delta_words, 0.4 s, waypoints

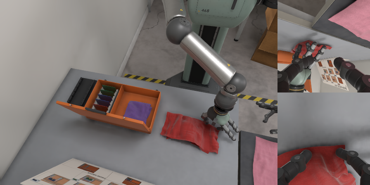R 282 871 374, 2 100 -2, 83 -3 -56, 40, tips 0 -30 145, 23 103 129, 0 28 147, -23 103 129. L 491 789 328, -76 64 -14, 19 1 -98, 33, tips 0 26 145, 23 -100 131, 0 -24 147, -23 -100 131. Base. Camera 896, -7 83 55, 100 9 0

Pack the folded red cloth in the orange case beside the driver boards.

R left 1 down 7 near 1 tipaway 0 open 1t500500500i500500500m500500500r500499501 L left 1 up 1 open 1t500500500i500497497m500500500r500497498 B500500500
